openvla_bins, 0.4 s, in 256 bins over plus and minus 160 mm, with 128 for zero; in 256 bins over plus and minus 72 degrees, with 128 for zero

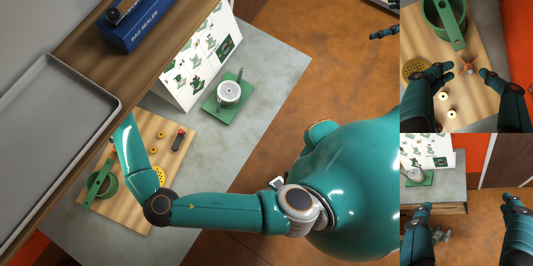R 573 -354 877, -58 -16 80, 56 -79 25, 126, tips 0 -75 146, 12 74 147, -12 74 147. L -285 48 982, -25 49 83, -65 -72 23, 46, tips 0 33 145, 12 -31 147, -12 -31 147. Base. Camera 1048, -1 -30 -95

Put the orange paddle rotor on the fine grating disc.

128 128 128 128 128 128 255 128 128 128 128 128 128 128 128 128 125 138 164 128 129 127 94 128 128 128 128 128 128 128 128 128 128 128 128
